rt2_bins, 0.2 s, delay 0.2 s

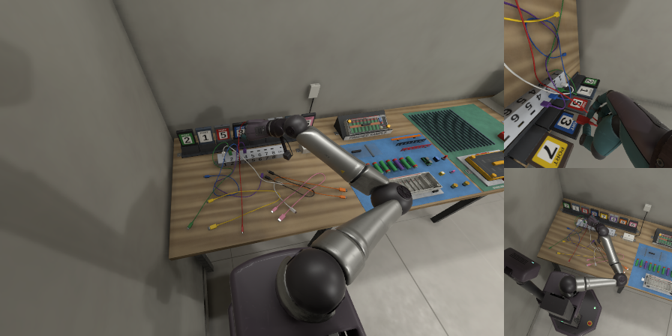R 638 17 184, 81 2 -59, -6 100 -3, 4, tips 18 34 107, 18 60 109, 6 45 62, -11 43 55, -22 42 50. Base. Camera 16 137 762, 60 -12 -79, -19 -98 0

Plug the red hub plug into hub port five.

0 134 127 105 130 117 128 255 128 123 132 127 132 132 128 128 128 128 128 128 128 128 128 128 128 128
